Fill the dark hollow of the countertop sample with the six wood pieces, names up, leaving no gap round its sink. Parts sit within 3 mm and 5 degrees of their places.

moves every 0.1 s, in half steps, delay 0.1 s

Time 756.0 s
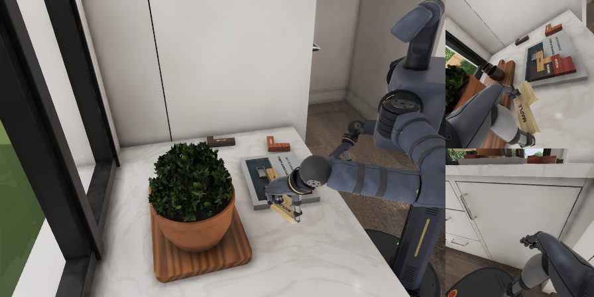C532 R618733560507581441401500489096t515488623i521606624m504606625r487607622l472604602e717692582 L530664434500600500558500418084t515503625i524404625m506404625r490457556l478459551e619623391

L497488619502522501500
L495490614502522501500
L496490603500520500500
L498492581501516498500
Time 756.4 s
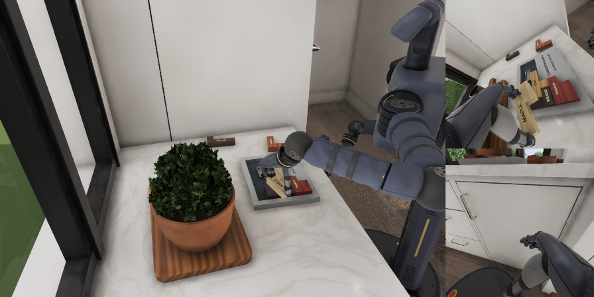C532 R618733560507581441401500489096t515488623i521606624m504606625r487607622l472604602e717691582 L529662459500600499543500410084t515503625i524404625m506404625r490457556l478459551e605621393

L498494555502510501500
L499496529502504501500
L502498510
hold
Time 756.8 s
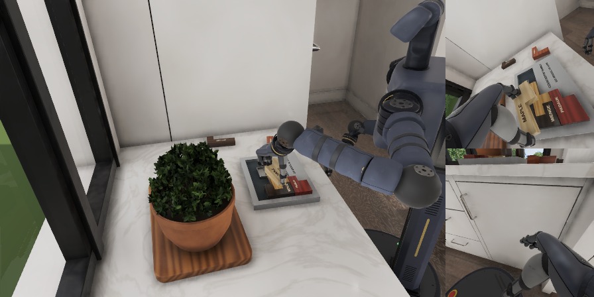C532 R618733559507581441401500489096t515488623i521606624m504606625r487607622l472604602e717691582 L529661470500600500538500407084t515503625i524404625m506404625r490457556l478459551e595621395

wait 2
L500498500
hold
B500500492
B500500478
